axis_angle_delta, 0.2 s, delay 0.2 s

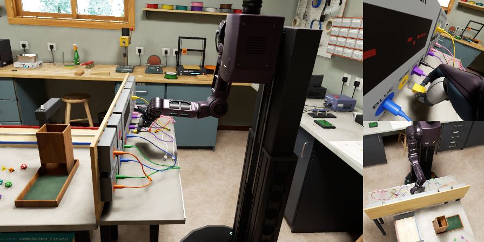R 450 -221 79, 41 4 -91, 7 -100 -1, 5, tips 13 28 104, 13 52 105, 5 38 52, -9 36 47, -18 35 43. Base. Camera 345 947 611, -8 -92 -38, -100 6 6

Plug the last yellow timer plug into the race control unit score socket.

position: 0.3 0.0 0.1; rotation: 0.24 -0.94 0.23 0.1; gripper: 0.0; thumb: 0.1 0.5 -0.1; index: 0.0 -0.6 -0.1; middle: 0.0 -0.1 0.2; ring: 0.0 -0.1 0.1; little: 0.0 0.0 0.1
